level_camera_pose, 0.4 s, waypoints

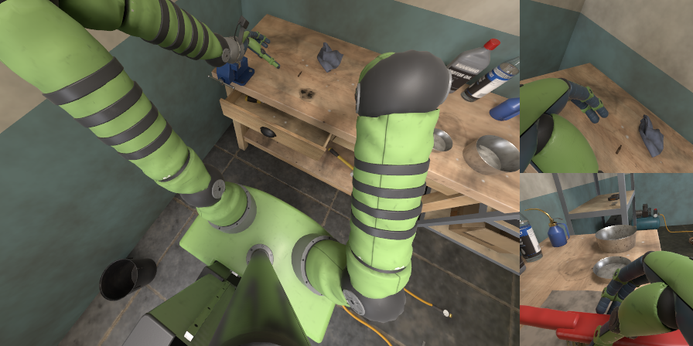R 541 579 505, 43 75 50, 83 -10 -55, 35, tips 15 20 147, 24 69 144, 6 70 144. L 42 434 636, 82 53 20, 27 -5 -96, 118, tips 15 27 141, 23 -110 144, 6 -110 144. Camera 688, 0 93 36, 100 0 0
R635645376543575550583490445035t500500500i500500500m500500500 L511609409582553520527495404118t500500500i500500500m500500500

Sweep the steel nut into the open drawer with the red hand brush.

R641653363546575548581487444020t504531498i497479493m500487495 L510609409582553520527495404118
